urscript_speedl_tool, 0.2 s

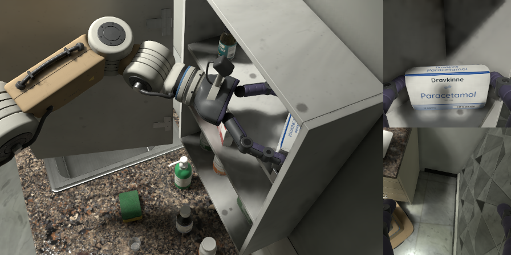R -357 758 -421, 66 73 18, 45 -19 -87, 126, tips 0 -74 146, 0 74 147. L 168 472 334, 92 12 -37, -38 0 -93, 102, tips 0 60 146, 0 -59 147. Camera 2121, 4 82 57, 100 -4 0

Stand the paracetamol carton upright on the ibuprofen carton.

speedl(in_tool([0.000, 0.000, 0.000, 0.00, 0.00, 0.00]), a=5) # right
rq_move(0) # right
set_thumb([0.000, 0.000, 0.000]) # right
set_index([0.000, 0.000, 0.000]) # right
speedl(in_tool([0.000, 0.000, 0.000, 0.00, 0.00, 0.00]), a=5) # left
rq_move(85) # left
set_thumb([0.000, -0.038, 0.002]) # left
set_index([0.000, 0.041, 0.001]) # left
